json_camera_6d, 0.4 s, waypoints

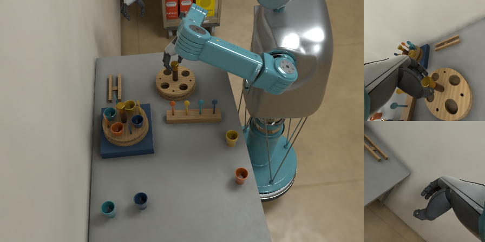R -218 -488 1631, 2 58 81, -98 17 -10, 44, tips 15 17 125, 21 76 126, 5 76 125. L -31 -237 1442, 2 59 81, 75 -54 37, 36, tips 15 -21 124, 21 -73 125, 4 -73 125. Base. Camera 1170, -2 -59 -81
{"right": {"position": [-0.218, -0.488, 1.631], "rotation": [0.198, 0.792, -0.577, -0.980, 0.175, -0.097], "gripper": 0.044, "thumb": [0.015, 0.017, 0.125], "index": [0.021, 0.076, 0.126], "middle": [0.005, 0.076, 0.125]}, "left": {"position": [-0.031, -0.237, 1.442], "rotation": [-0.656, -0.604, 0.452, 0.754, -0.539, 0.375], "gripper": 0.036, "thumb": [0.015, -0.021, 0.124], "index": [0.021, -0.073, 0.125], "middle": [0.004, -0.073, 0.125]}, "base": [0.000, 0.000, 0.000]}

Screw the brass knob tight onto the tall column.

{"right": {"position": [-0.218, -0.488, 1.631], "rotation": [0.192, 0.794, -0.577, -0.981, 0.168, -0.096], "gripper": 0.045, "thumb": [0.015, 0.017, 0.125], "index": [0.021, 0.076, 0.126], "middle": [0.005, 0.076, 0.126]}, "left": {"position": [-0.030, -0.237, 1.443], "rotation": [-0.656, -0.604, 0.452, 0.755, -0.539, 0.374], "gripper": 0.026, "thumb": [0.016, -0.025, 0.124], "index": [0.021, -0.070, 0.125], "middle": [0.005, -0.072, 0.125]}, "base": [0.000, 0.000, 0.000]}
